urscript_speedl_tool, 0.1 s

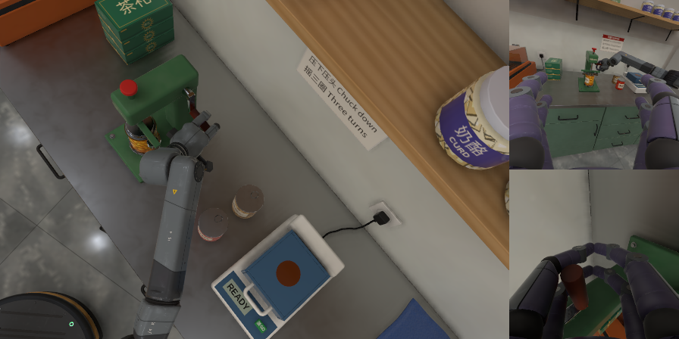R 34 981 447, 43 57 71, -46 81 -37, 0, tips 22 -6 175, 22 7 176, -22 5 174, -22 -10 175. L -718 780 141, 89 7 46, 46 -14 -87, 151, tips 22 88 176, 22 -88 176, -22 -88 176, -22 88 176. Camera 1150, 16 94 30, 99 -17 0

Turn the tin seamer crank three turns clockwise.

speedl(in_tool([0.007, -0.007, 0.006, 0.00, 0.00, 0.00]), a=5) # right
rq_move(255) # right
set_thumb([0.000, -0.036, 0.013]) # right
set_index([0.000, 0.037, 0.019]) # right
set_middle([0.000, 0.017, 0.013]) # right
set_ring([0.000, -0.041, 0.019]) # right
speedl(in_tool([0.000, 0.000, 0.000, 0.00, 0.00, 0.00]), a=5) # left
rq_move(0) # left
set_thumb([0.000, 0.000, 0.000]) # left
set_index([0.000, 0.000, 0.000]) # left
set_middle([0.000, 0.000, 0.000]) # left
set_ring([0.000, 0.000, 0.000]) # left
